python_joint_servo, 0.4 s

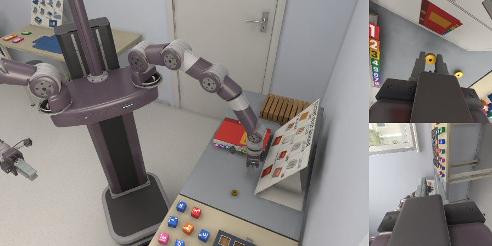R joints 94 59 34 98 -127 -73 75, 221 -341 219, 81 56 -19, -9 -20 -98, 17. L joints 38 76 24 46 0 35 17, 446 491 48, 1 0 -100, 83 -56 0, 25. Torso joints 831. Base. Camera 1051 -42 1016, -70 27 -66, 40 92 -5
right.servo_j([1.644, 1.028, 0.585, 1.714, -2.214, -1.267, 1.307])
right.gripper.move(0.017)
left.servo_j([0.669, 1.319, 0.414, 0.797, 0.007, 0.606, 0.302])
left.gripper.move(0.025)
torso.move(0.831)
base.move(0.000, 0.000, 0.000)

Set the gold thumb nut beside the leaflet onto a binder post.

left.servo_j([0.886, 1.177, 0.491, 0.923, 0.000, 0.548, 0.734])
left.gripper.move(0.016)
